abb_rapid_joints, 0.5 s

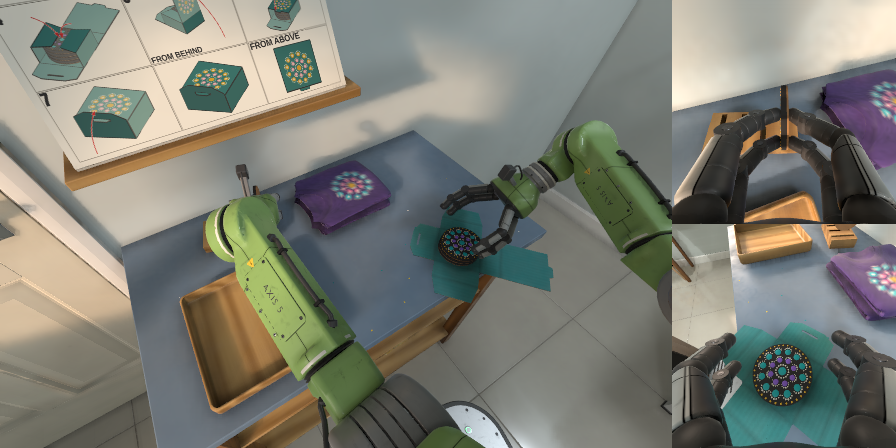R joints 15 1 15 80 98 -131 46, 465 -107 878, 2 77 -64, 100 -5 -3, 107, tips 18 -62 147, 18 61 147, -18 62 147, -18 -61 146. L joints 18 -7 33 72 39 -61 75, 645 298 906, 77 -7 -64, -11 -99 -2, 4, tips 18 10 146, 18 -10 146, -18 -9 146, -18 11 146. Torso joints 779. Base. Camera 159 273 1399, 60 -19 -77, -32 -95 -2
T_ROB_R: MoveAbsJ [15.1,1.2,14.8,79.8,98.2,-131.4,45.6], vmax, fine, tool0;
T_ROB_R: g_MoveTo 107.1;
T_ROB_R: Set_thumb [18.4,-61.6,146.9];
T_ROB_R: Set_index [18.4,61.4,146.6];
T_ROB_R: Set_middle [-18.4,61.5,146.7];
T_ROB_R: Set_ring [-18.4,-61.4,146.4];
T_ROB_L: MoveAbsJ [17.8,-7.4,32.7,72.5,39.1,-60.6,75.2], vmax, fine, tool0;
T_ROB_L: g_MoveTo 3.8;
T_ROB_L: Set_thumb [18.5,9.9,146.0];
T_ROB_L: Set_index [18.4,-10.0,146.0];
T_ROB_L: Set_middle [-18.4,-8.9,146.1];
T_ROB_L: Set_ring [-18.4,10.9,145.7];
Set_torso [778.7];
Set_base [0.0,0.0,0.0];

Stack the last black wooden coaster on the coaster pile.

T_ROB_R: MoveAbsJ [2.3,11.6,23.2,68.3,105.8,-139.0,74.3], vmax, fine, tool0;
T_ROB_R: g_MoveTo 107.7;
T_ROB_R: Set_thumb [18.4,-61.8,146.9];
T_ROB_R: Set_index [18.4,61.4,146.5];
T_ROB_R: Set_middle [-18.4,61.8,146.7];
T_ROB_R: Set_ring [-18.4,-61.1,146.4];
T_ROB_L: MoveAbsJ [24.9,-8.2,32.4,75.4,70.0,-80.6,39.1], vmax, fine, tool0;
T_ROB_L: g_MoveTo 0.0;
T_ROB_L: Set_thumb [18.5,-0.7,141.2];
T_ROB_L: Set_index [18.4,5.1,139.3];
T_ROB_L: Set_middle [-18.4,6.6,139.3];
T_ROB_L: Set_ring [-18.4,-2.9,139.4];
Set_base [0.0,-0.2,0.0];
